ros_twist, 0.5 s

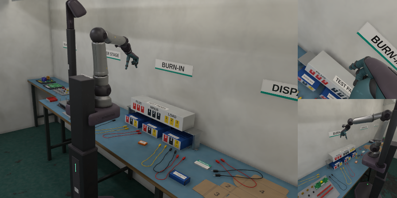R 458 127 564, 0 0 -100, 100 0 0, 72, tips 15 -12 123, 15 105 124, 6 44 74, -10 40 66, -21 39 60. Base. Camera -887 -1206 887, 73 62 -29, 66 -75 5

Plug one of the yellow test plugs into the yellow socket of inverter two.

twist: {linear: {x: 0.010, y: 0.013, z: -0.005}, angular: {x: -0.01, y: 0.01, z: 0.00}}
gripper: {position: 0.072}
thumb: {thumb_x: 0.000, thumb_y: 0.000, thumb_z: 0.000}
index: {index_x: 0.000, index_y: 0.000, index_z: 0.000}
middle: {middle_x: 0.000, middle_y: 0.000, middle_z: 0.000}
ring: {ring_x: 0.000, ring_y: 0.000, ring_z: 0.000}
little: {little_x: 0.000, little_y: 0.000, little_z: 0.000}
cmd_vel: {linear: {x: 0.078, y: 0.132}, angular: {z: -0.216}}
